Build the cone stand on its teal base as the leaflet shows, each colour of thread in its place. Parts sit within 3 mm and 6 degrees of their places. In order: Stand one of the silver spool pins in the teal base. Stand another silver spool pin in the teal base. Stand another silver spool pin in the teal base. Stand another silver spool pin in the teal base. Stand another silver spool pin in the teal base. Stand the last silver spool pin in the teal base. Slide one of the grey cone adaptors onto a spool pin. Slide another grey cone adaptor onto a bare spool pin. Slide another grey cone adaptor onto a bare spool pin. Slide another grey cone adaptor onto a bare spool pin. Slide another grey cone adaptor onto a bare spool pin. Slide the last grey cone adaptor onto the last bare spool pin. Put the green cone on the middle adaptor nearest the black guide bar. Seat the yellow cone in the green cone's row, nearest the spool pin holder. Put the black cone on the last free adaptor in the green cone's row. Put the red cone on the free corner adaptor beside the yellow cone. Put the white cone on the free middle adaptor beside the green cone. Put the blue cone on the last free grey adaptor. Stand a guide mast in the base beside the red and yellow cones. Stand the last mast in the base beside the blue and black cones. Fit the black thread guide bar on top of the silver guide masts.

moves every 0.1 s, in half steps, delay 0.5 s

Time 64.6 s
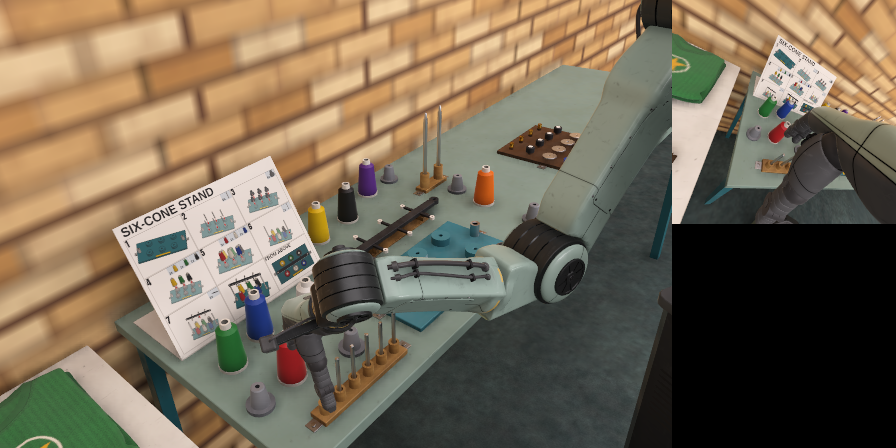C532 R481661406500600500462500592115t519487648i527625649m505626650r484626645e567629423

hold
Rm500498500
Ri497500500m500477498r500488501
Ri495500500m501448482r500451492
Ri493500499m502435455r502430465
Rm502453450r503440438
Rm502480464r504472444
Rr501494469
Rm500498492
Ri500501500m500499494
R503500506t500503501i500497500
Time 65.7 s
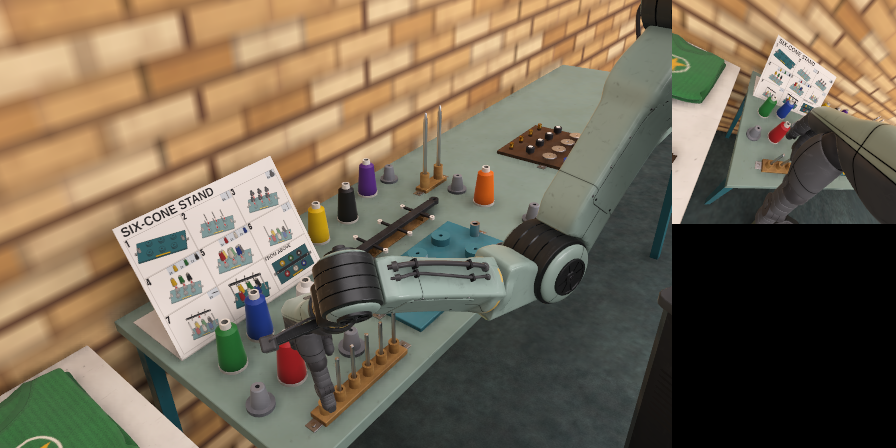C532 R481661406500600500462500592086t519487648i521622649m506563619r484563625e567629423

R507502513t500507501i500494500
R516506524501498501500t500510501i500491500
R524510538501496501500t500511500i500490500
R531516554501494501500t500510500i500490500
R538518569503494500500t500510500i500489500
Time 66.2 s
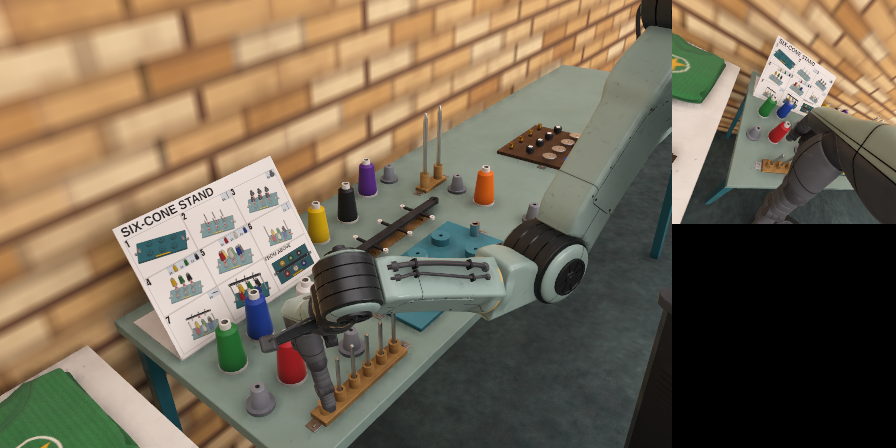C532 R481661407500600500462500592080t520487647i520621650m508552591r486548580e567629423

R545520579504494501500t500511500i500489500
R548522585504492501500t500512500i500489500
R551524588504492501500t500511500i500489500
R551524588504492501500t500510500i500489500
R551524588504492501500t500510500i500489500
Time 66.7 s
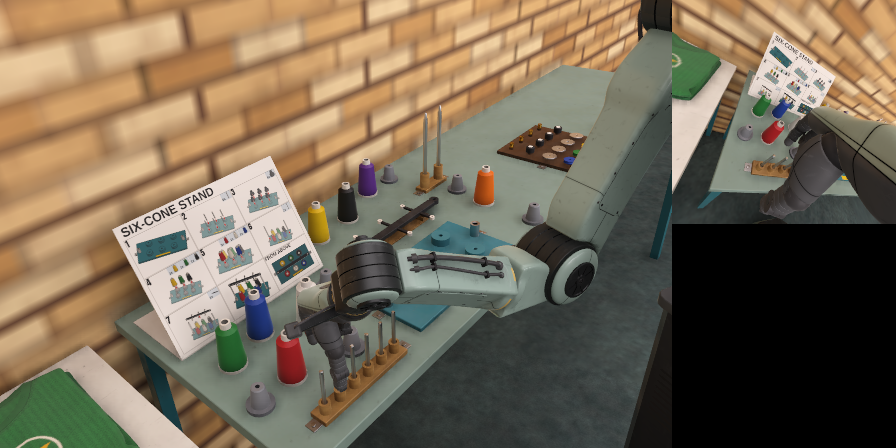C532 R488664419499600501458498591055t520503649i520604650m508552590r486548580e576637431

R551524588504494501500t499510500i500489500
R548524585504494501500t500510500i501489500
R545522579504494501500t500510500i500494500
R540518568504494501500t500510500i500496500
R533514555504496501500t500504499i500494499m500500499r500500499
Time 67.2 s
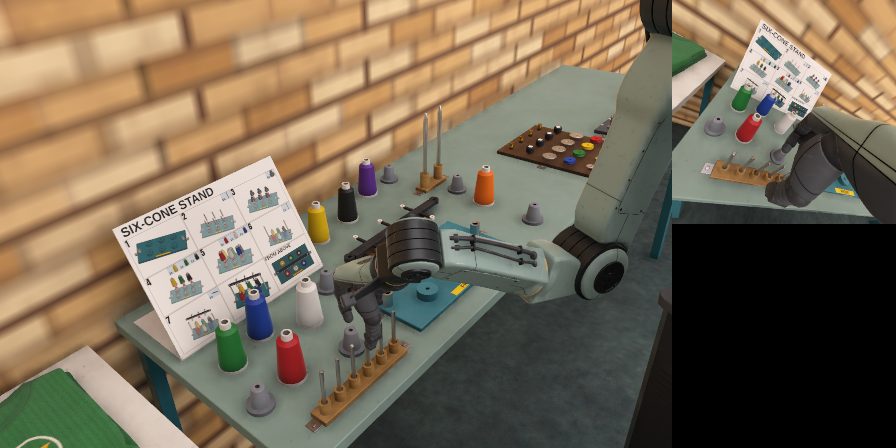C532 R500670441497600504452495588032t520518649i520589650m508552590r486548580e592645443

R523510540t501514496i503482495m500500497r500500497
R514506525t500501500i500499500m500501500r500500499
R507504513t500502500i500499500m500500501
R503502506500498500500t501509498i501495498m500500498r500500498
Rt500499501i499505501m500500501r500500501
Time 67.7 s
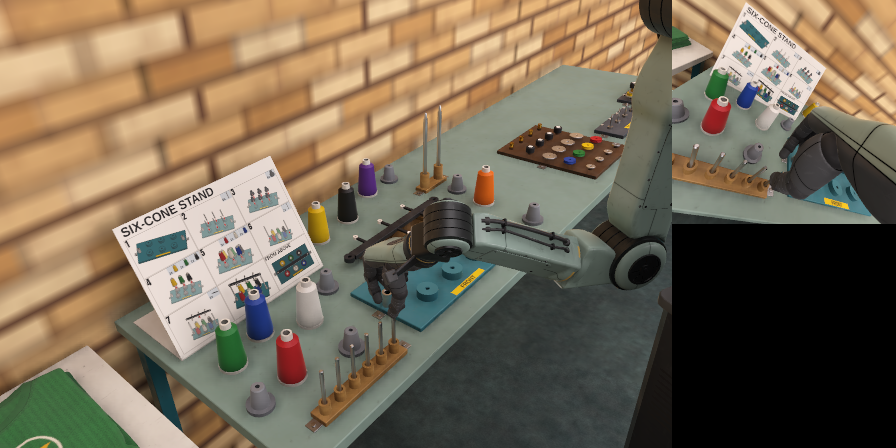C532 R512676462496600506447492584012t519533649i521577650m508552590r486548580e612650453

hold
R500500500t499493502
hold
hold
R503518500500502500500i500501500
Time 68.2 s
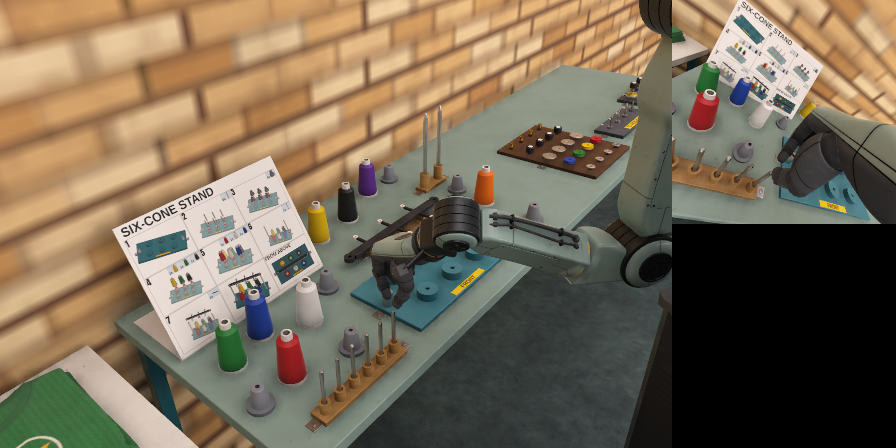C532 R515677467495600507446492584000t520543647i522566647m508552588r486548578e618650454

R504536499
R503546497
R501550499
R500540500
R500526500
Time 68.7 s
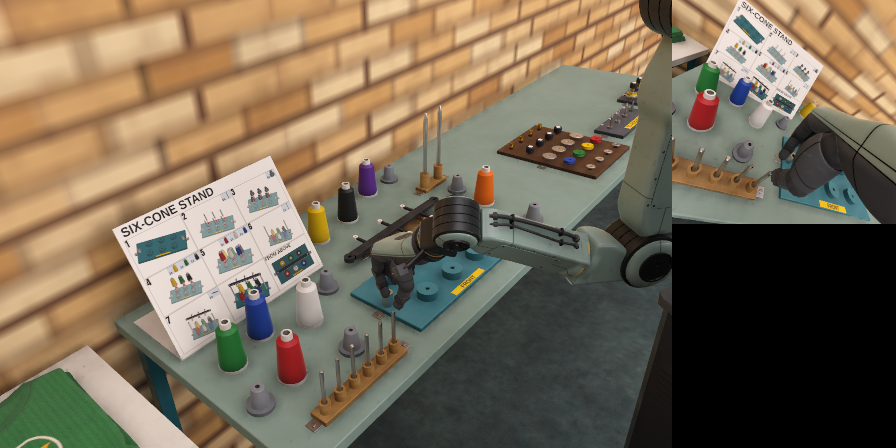C532 R515677467495600507446492584007t519537649i521575650m508553590r486548580e618650454

R500514500
hold
hold
hold
Rt500503500i500497500
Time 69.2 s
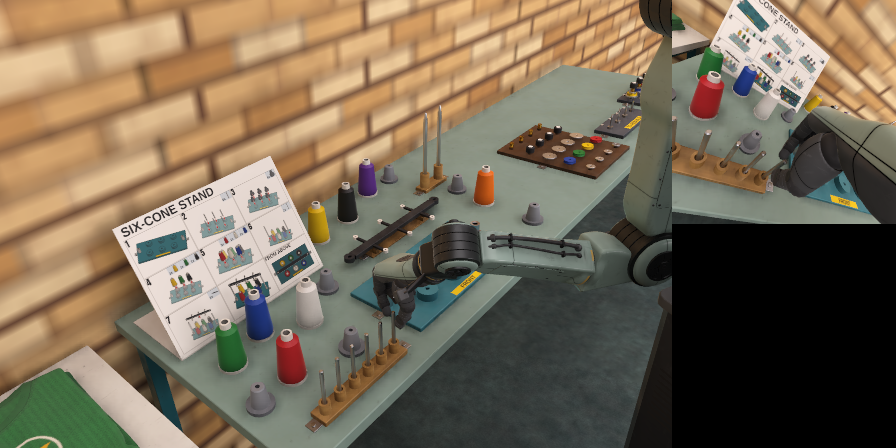C532 R516690467496600507446492584008t519537649i521575650m508553590r486548580e622650455

Rt500505500i500496500
Ri500495500
Rt500504500i501495500
Rt500504500i501495500
Rt500504500i501495500
Rt500504500i500495500
Rt500502499i500498499
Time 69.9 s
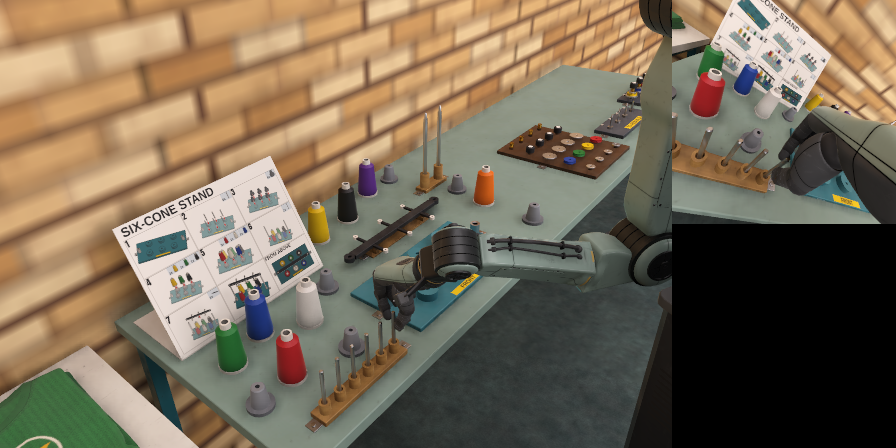C532 R516690467495600507446492584003t520540649i521573650m508553590r486548580e622650455

Rt501505498i501495498m500500498r500500498
Rt501509496i502491496m500499496r500500496
Rt501510497
Ri501491497m500500496r500500496
Rm500500496r500500497
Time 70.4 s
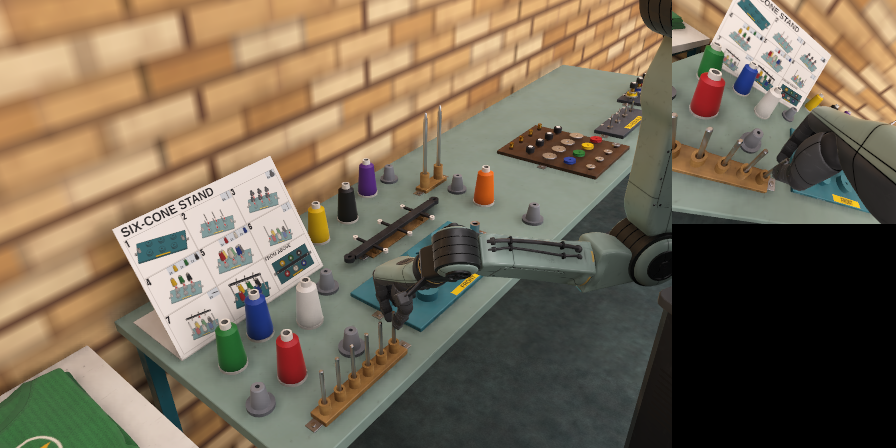C532 R516690467495600507446492584000t519544649i522567651m508553590r486548580e622650455

Rm500500496r500500497
Rm500500496r500501497
R500494500
R500486500m500500496r500501497
R500474500
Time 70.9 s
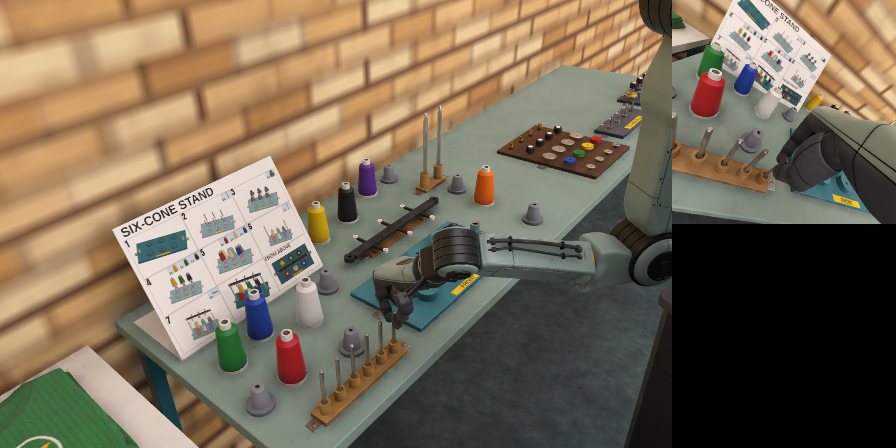C532 R516690467496600507446492584000t520545648i522567650m508552585r486548575e622650455

R500458500m500500497r500501497
R506448514500498500500
R513444535500492500500m500501498r500501498
R524454558500488500500
R534474576500488500500
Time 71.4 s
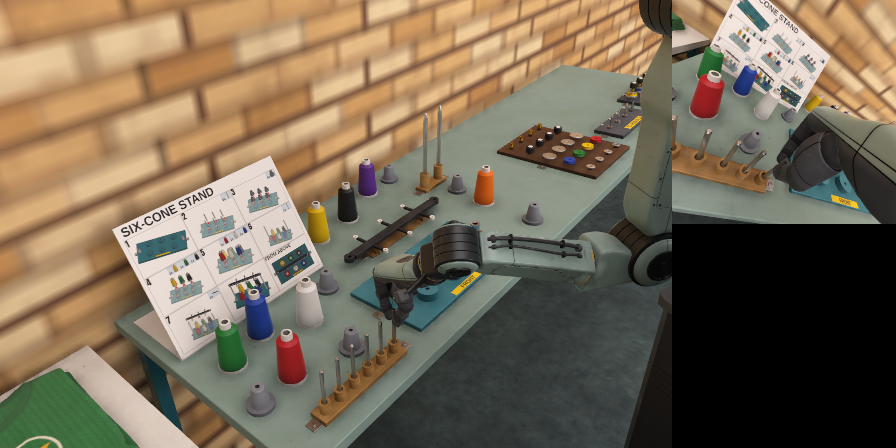C532 R516688467496600507446492584000t519545648i522567650m508552579r486550570e622650455

R540490585503488500500
R541496581503486500500
R540498576501488501500
R538500572501488501500
R540502568501488499500
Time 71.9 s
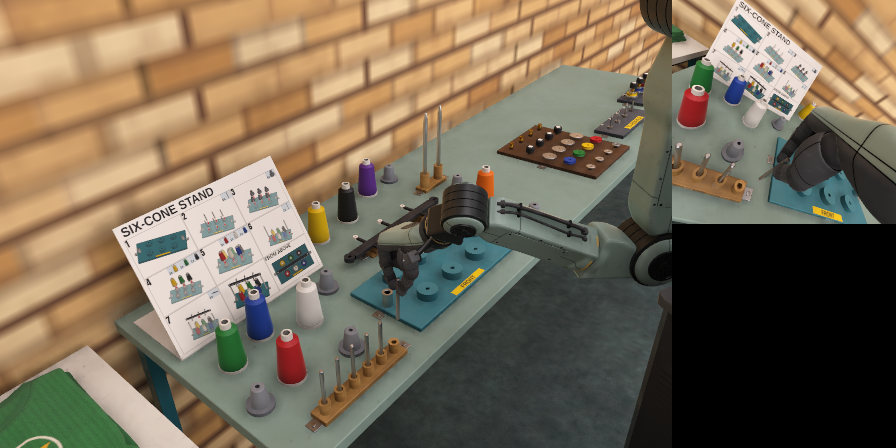C532 R519676476495600506441492580000t519545648i522567650m508553576r486551567e624650455

R541500566501490499500
R543500565501490501500
R543500565501490501500
R544500564503490500500
R544500561501490499500
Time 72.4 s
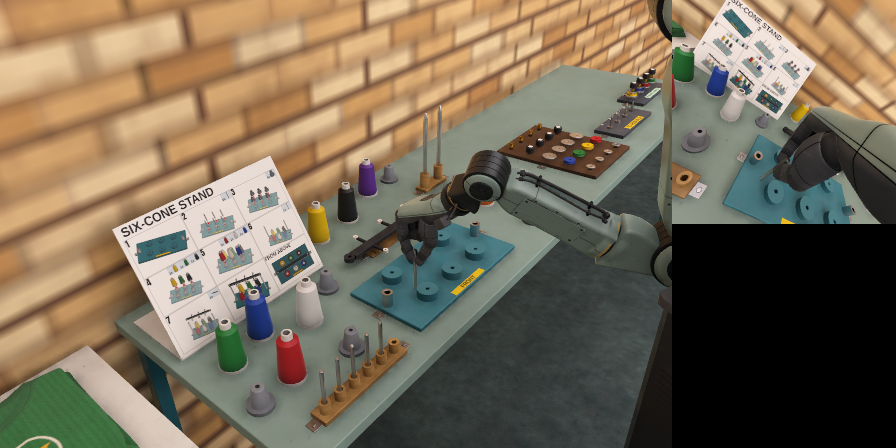C532 R530675498494600506431492572000t519545648i522567650m508553576r486551567e634649450

R545500559501490499500
R550500561500488500500
R552500561500488500500
R557500562501488499500
R558500564501488499500
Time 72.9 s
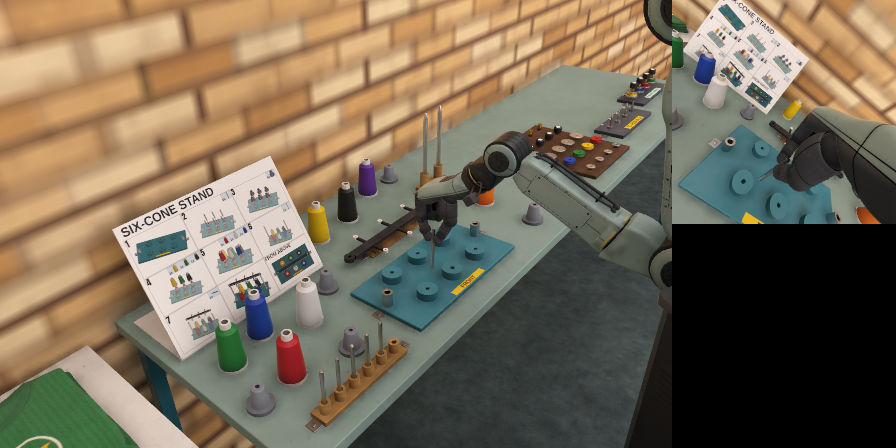C532 R542675516493600505424491565000t519545648i522567650m508553576r486551567e633648443

R561504564501488499500
R562510562501488499500
R557518554501488499500
R541528538499492499500
R525534523499496499500
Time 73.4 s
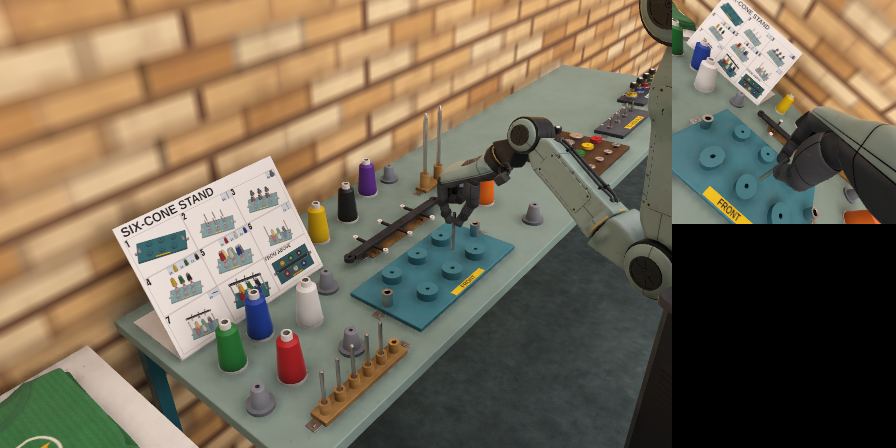C532 R557675533492600505417491556000t519545648i522567650m508553576r486551567e625649443

R511528508501498499500
R501518501
R499510499
R500504500
hold
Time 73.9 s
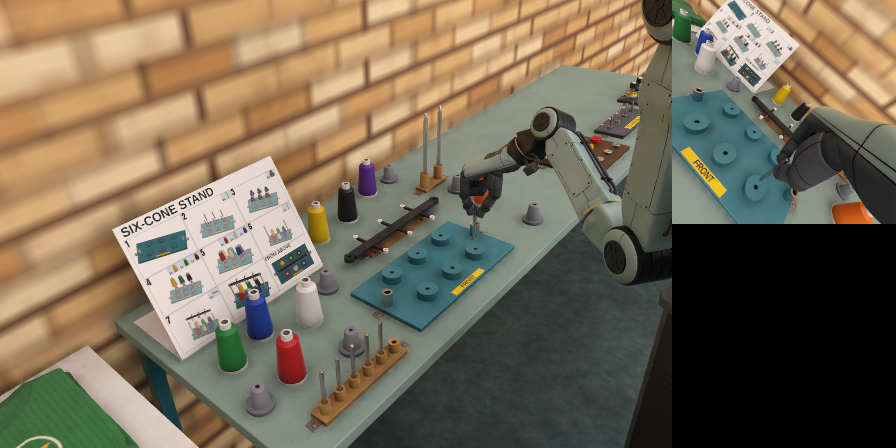C532 R571680546492600503412491547000t519545648i522567650m508553576r486551567e619650453

hold
hold
R499500499
R500502497
R501504496
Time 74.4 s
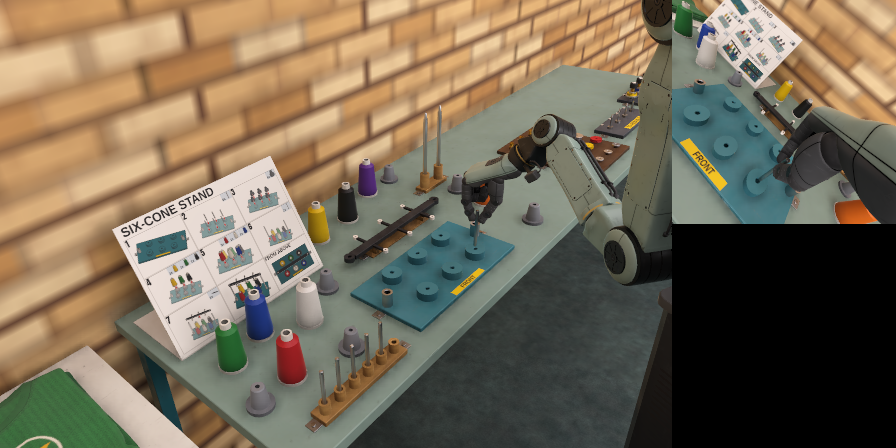C532 R572684547492600504412491546000t519545648i522567650m508553576r486551567e619650453

R500506497
R500506497
R500508500
R500510500
R500510500
R500510500
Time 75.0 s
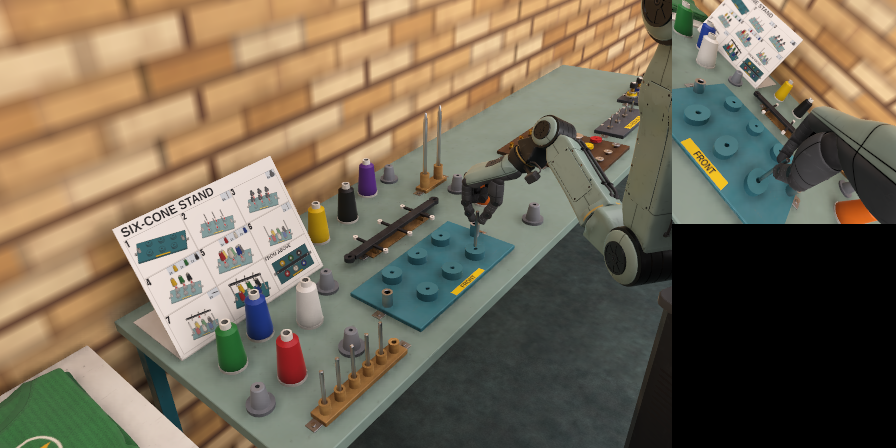C532 R572684547492600504412491546000t519545648i522567650m508553576r486551567e619650452

R500512500
R500512500
R500510500
R499510501
R499508501
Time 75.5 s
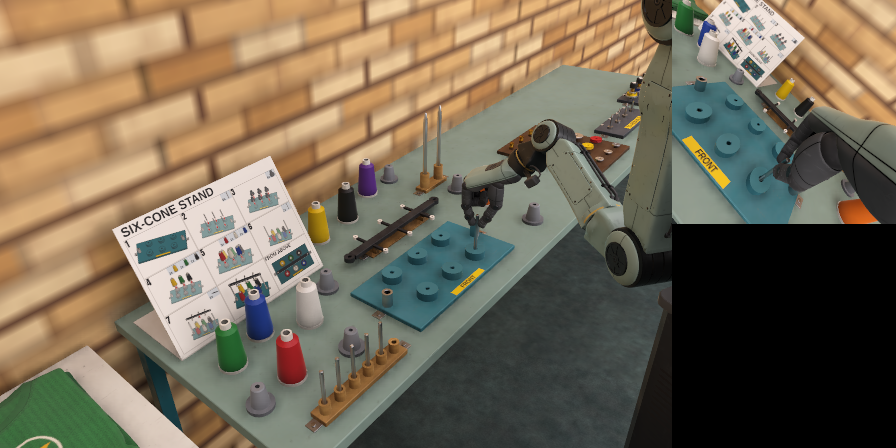C532 R572687546492600504412491546000t519545648i522567650m508553576r486551567e620650452

hold
hold
Rt502508498m500501500r500501500
Rt501504499i501496499
R501498499t500500499i500501500m500499500r500499500
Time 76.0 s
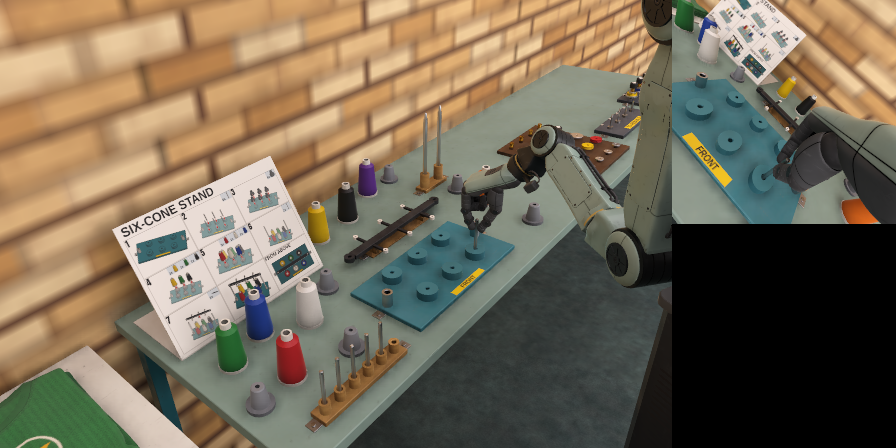C532 R571690547492600504412491546000t519545648i522567650m508553576r486551567e620650451

R500496500t500499500m500499500r500499500
R500494500
R500490500t500499500i500501500
R500482500t500499500i500502500
R500466500t500495500i499506500m500500501r500500501
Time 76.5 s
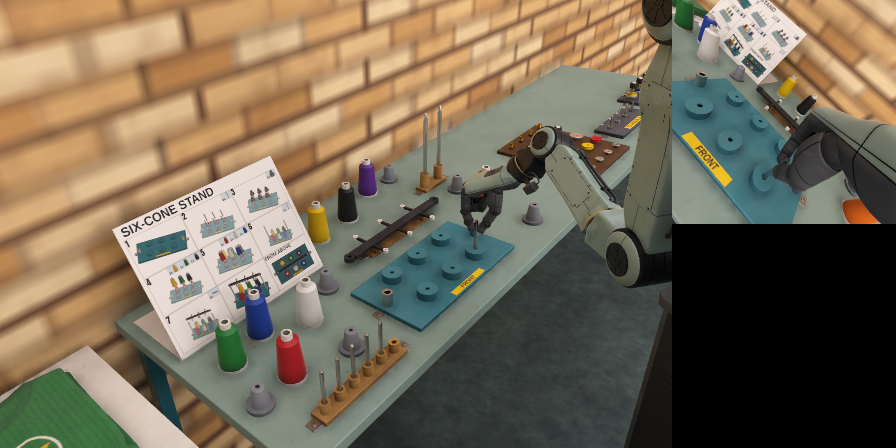C532 R571690547492600504412491546000t520545648i522567650m508554576r486552567e620650451

R497450497t500494500i499507500m500500505r500499506
R480444483m500499505
R458450463m500499509r500499507
R439468442m500500505r500499506
R429486429m500501505r500499506
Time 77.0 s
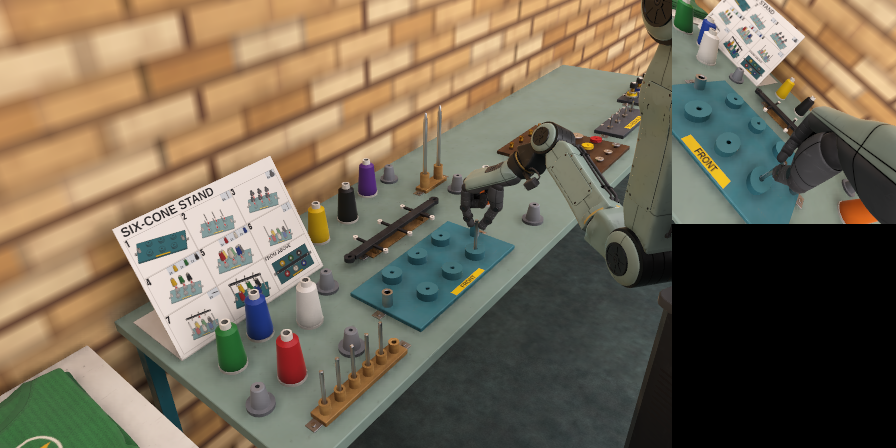C532 R572687547492600504412491547000t519542648i522569650m508553576r486551567e620650451

R426496427m500500503
R428498425m500500503
R433498425m500500502
R436498425m500500502
R439500425
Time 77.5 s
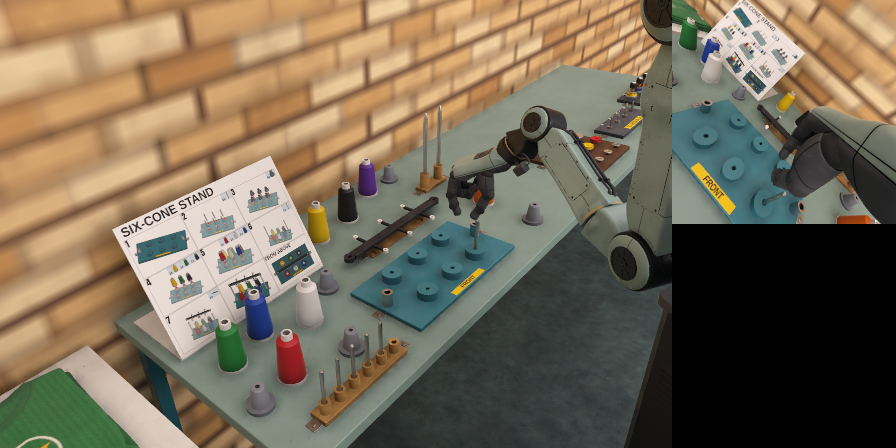C532 R561675537493600504412491547008t519537648i521576650m508552585r487549577e621650450

R442500425
R445500425
R446500424
R448498422
R449498421
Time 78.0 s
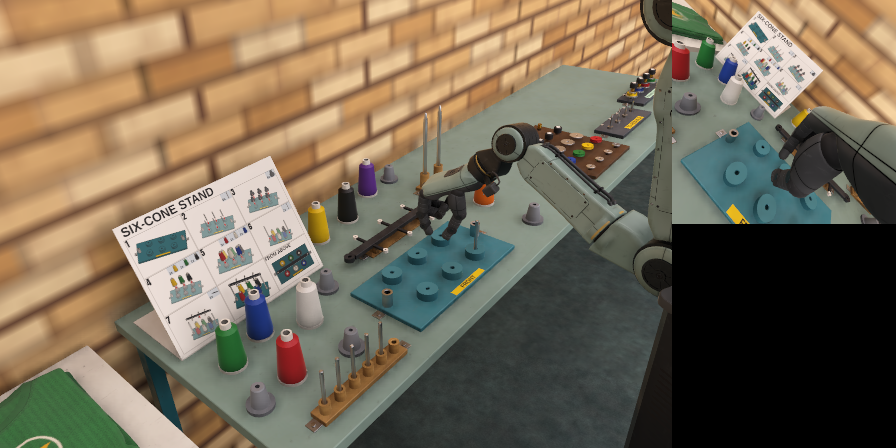C532 R542674516493600505412492547008t519537648i521576650m508552589r486548579e628649443

R452500421
R453500419
R453498417
R453498411
R455504407
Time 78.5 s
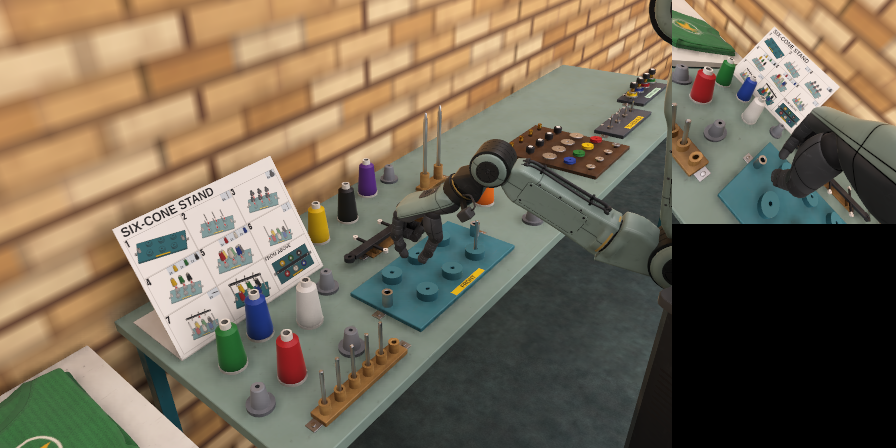C532 R527674495493600505412491547008t519537648i521576650m508552590r486548579e633649447

R460522418
R472548441
R486560466
R496560487
R501550501
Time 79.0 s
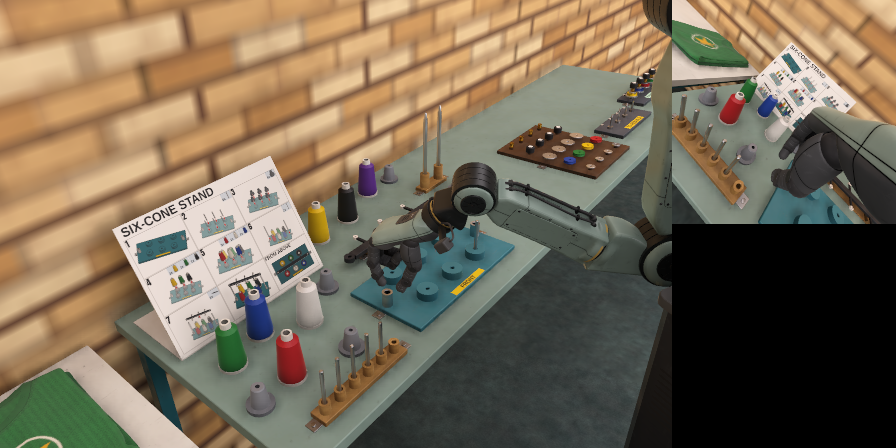C532 R514674471492600505412491547008t519537648i521576650m508552590r486548579e629649454

R503534503
R500518500
hold
hold
hold
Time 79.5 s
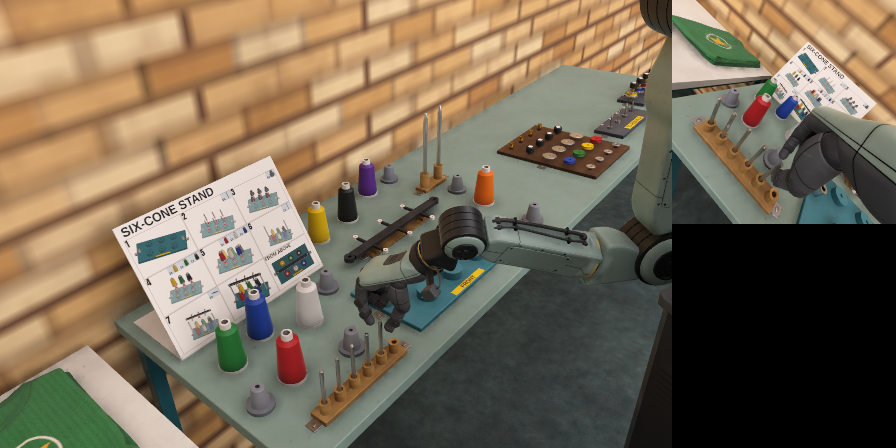C532 R509687460493600505412491547008t519537648i521576650m508552590r486548579e626650455

R501500501t500499500
Rt500502500i500496500
R500500500t500504500i500495500
Ri500495500
Rt500503500i501495500
Rt500503500i501495500
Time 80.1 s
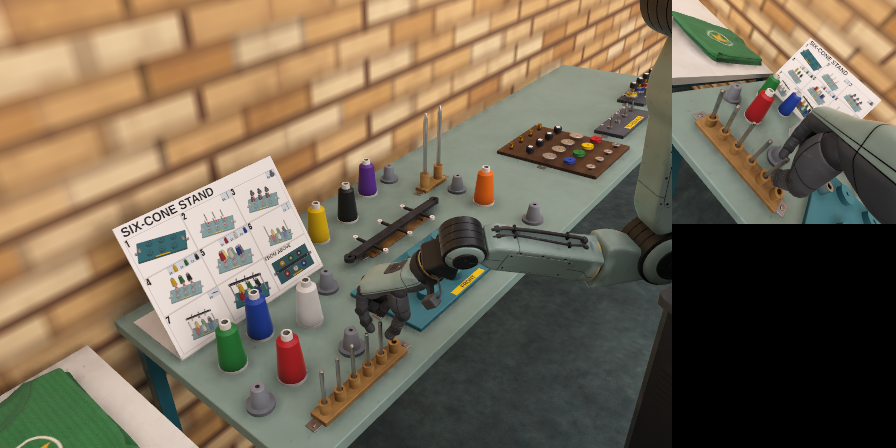C532 R509691460492600504412491546008t519537648i521576650m508552590r486548579e627650455

Rt500503500i501495500
Rt500503500i501495500
Rt500499500i500496500
Rt500503499i500496498m500500499
Rt501507498i501493497m500500497r500500497
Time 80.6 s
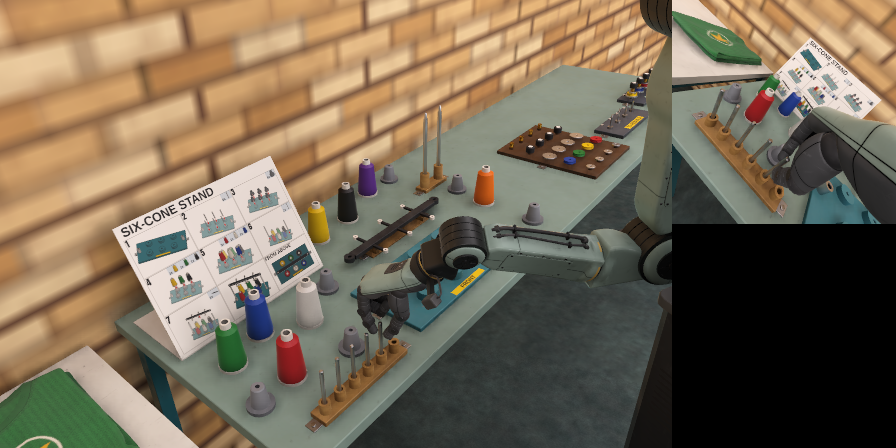C532 R509691460492600504412491546001t520540648i521570650m508552590r486548579e627650455

Rt501511497i501492496m500499496r500500496
Rm500500496
Ri501491497m500500496r500500497
Rm500500496r500500497
Rm500500496r500500497
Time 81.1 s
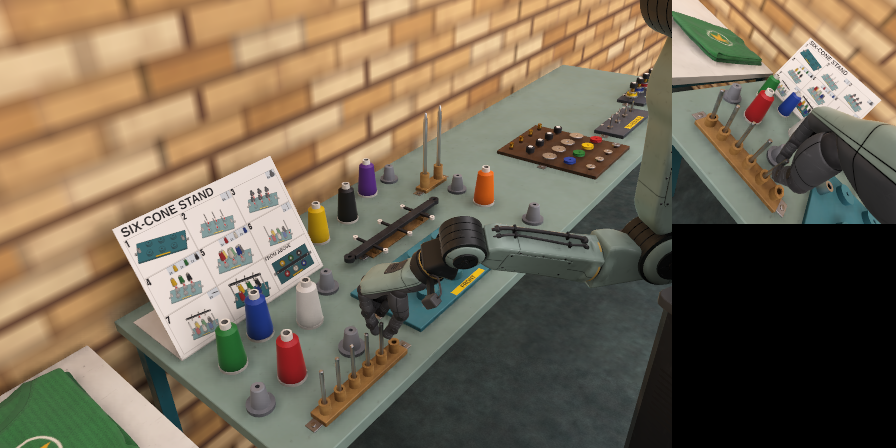C532 R509691460492600504412491546000t519541649i522565651m508552589r486548579e627650455

Rm500500496r500501497
Rm500500496r500501497
R500494500
R500486500m500501497r500501497
R500470500
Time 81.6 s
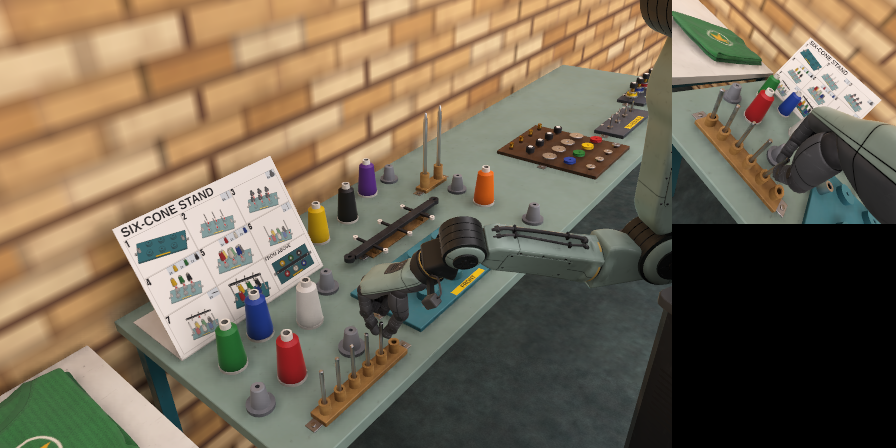C532 R509691460492600504412491546000t519543648i522565650m508552583r487548574e627650455

R500456500
R509450517m500501499r500502499
R518452544
R528466568
R537484585
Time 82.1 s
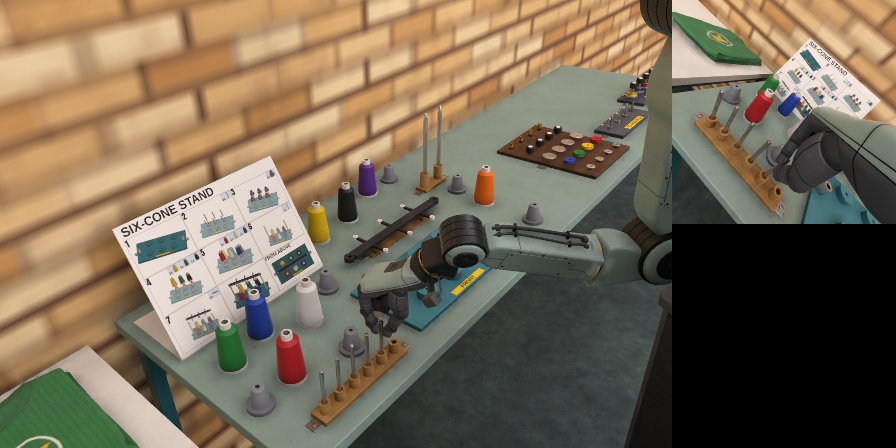C532 R509689460492600504412491546000t519543648i522565650m508553577r486550569e626650455

R541496592
R540500590
R537500590
R538502589
R540500590
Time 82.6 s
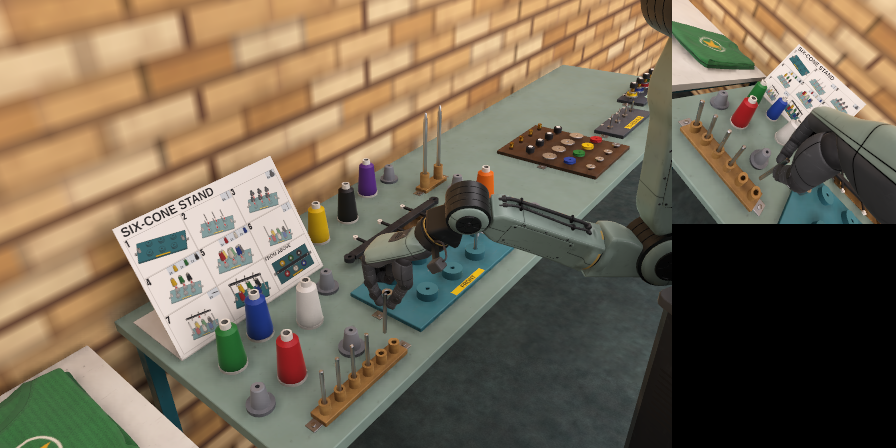C532 R513678469492600504412491546000t519543648i522565650m508554576r486552568e628649454

R538498592
R538500592
R538502592
R540500593
R540498593
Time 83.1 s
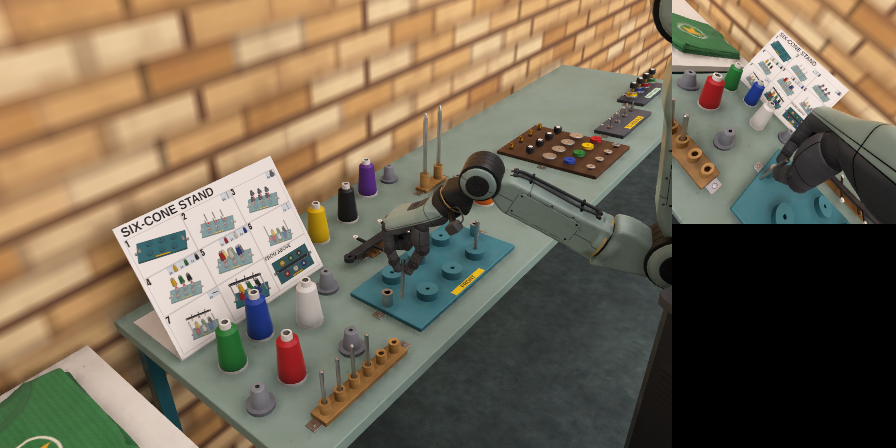C532 R523677494492600503412491546000t519543648i522565650m508554576r486552568e632649449

R541500595
R541500595
R541498595
R540500593
R538502592
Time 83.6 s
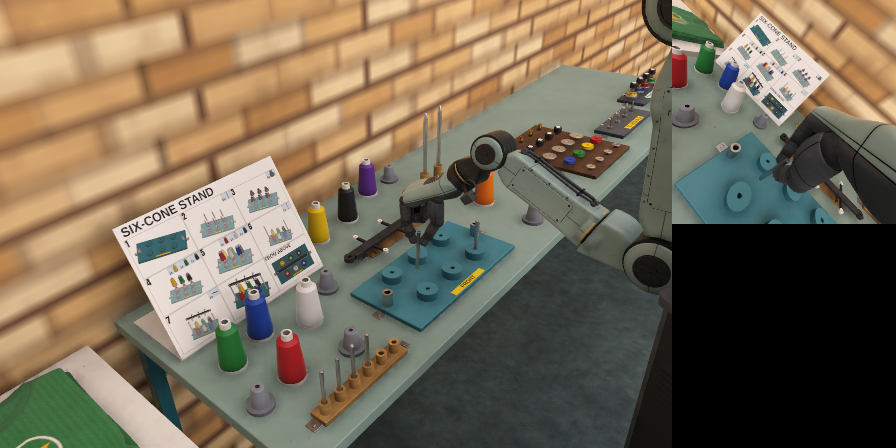C532 R534677519492600504412491546000t519543648i522565650m508554576r486552568e625650449

R535504586
R531510574
R524522555t502509497
R514526534
R506524514
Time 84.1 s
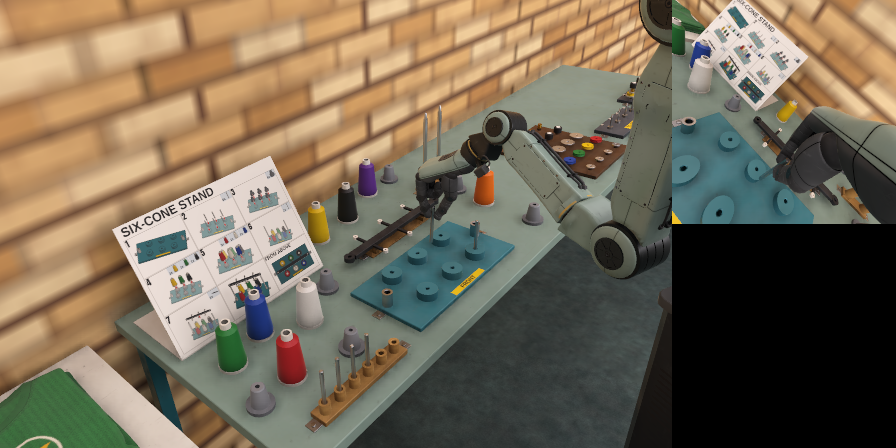C532 R546677545492600504412491546000t519543648i522565650m508554576r486552568e616650461

R501516501
R501508499
R500504500
hold
hold
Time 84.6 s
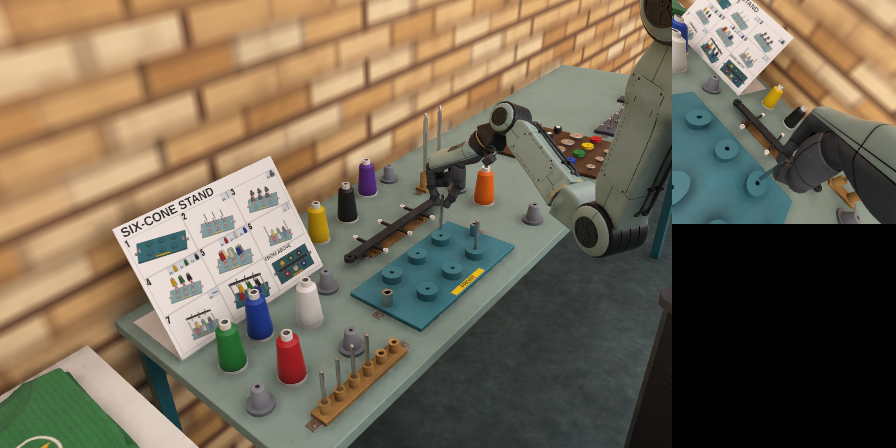C532 R553682563492600504412491546000t519543648i522565650m508554576r486552568e613648473

hold
hold
R499502499
R499504499
R499506499
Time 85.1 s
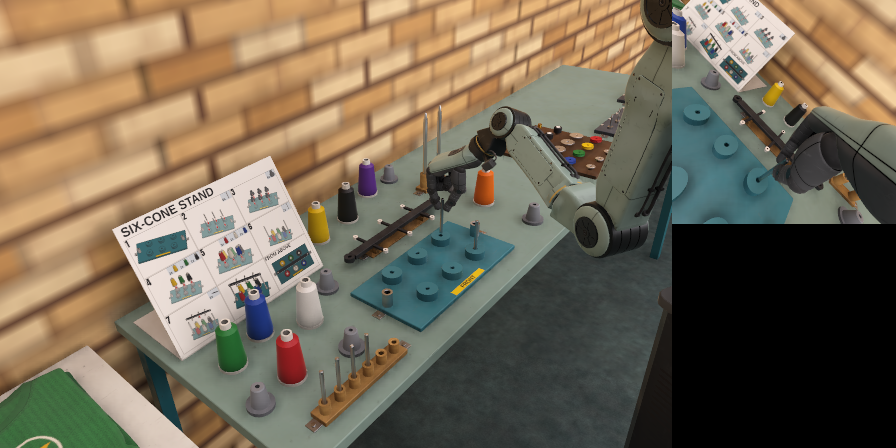C532 R553684564492600504412491546000t519543648i522565650m508554576r486552568e613648472

R500506500
R501508499
R500510500
R500510500
R499508501
R499510501
R499512501
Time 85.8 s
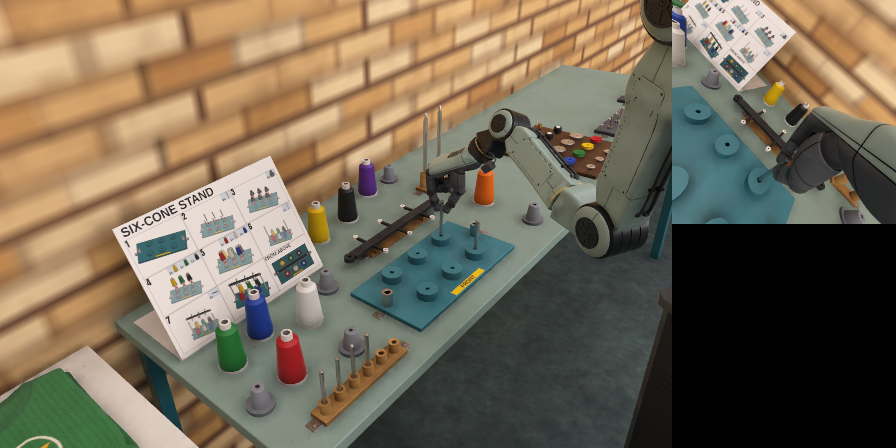C532 R553686564492600504412491546000t519543648i522565650m508554576r486552568e613648472

R500512500
R500510500
R500506500
hold
hold
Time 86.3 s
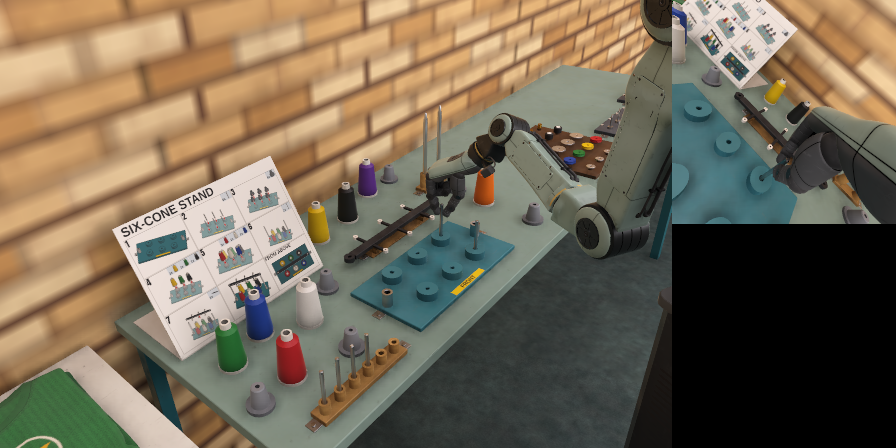C532 R553688564492600504412491546000t519543648i522565650m508554576r486552568e613648471

Rt502508498i501492497
R500498500t501504499i501496499
R500496500t500499500i500501500
R500494500
R500490500t500499500
R500482500t500499500i500501500
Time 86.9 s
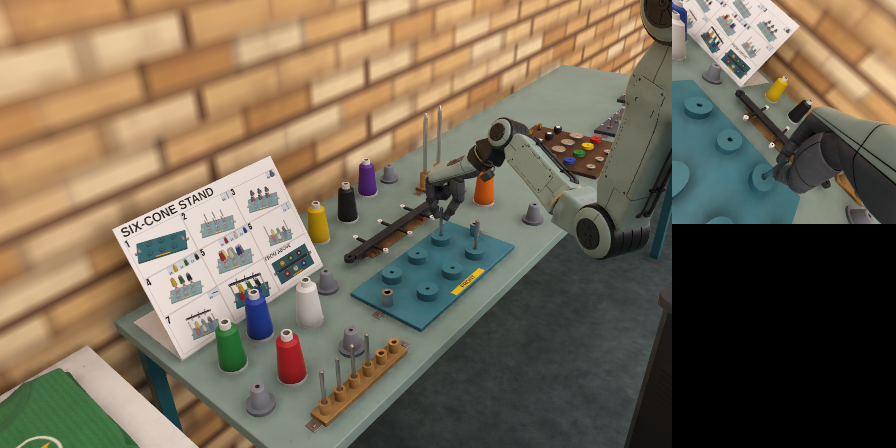C532 R553691564492600504412491546000t519543648i522565650m508554576r486552568e614648471

R500464500t500498500i499502500
R499448496499500499500t500494500i499507500m500499502r500499502
R487444473499498499500i499508500m500501505r500498506
R474450446500496500500i499507500m500499508r500497508
R463468421500494500500t500499500m500499504r500498508
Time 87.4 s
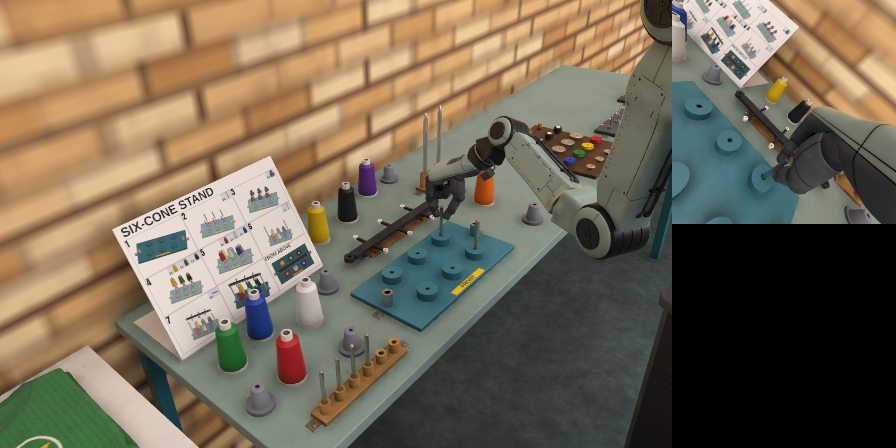C532 R553689564492600504412491546000t519542648i522567650m508554576r486552568e614648471

R456486405500492500500t501501500m500497506r500499506
R456498400499492499500m499500506
R456500400497494500500
R455498401499494501500m500500503
R455498401499492501500m500500501
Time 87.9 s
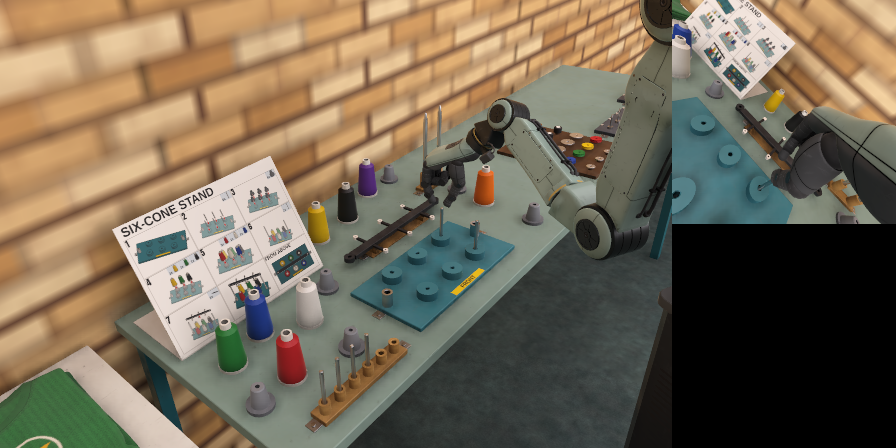C532 R550677558492600504411491545009t519536648i521574650m508554581r487550573e613649470

R455498401499492501500m500500501r500500501
R455498401499492501500
R455500401499492501500
R455500401499494501500
R456498402499494501500
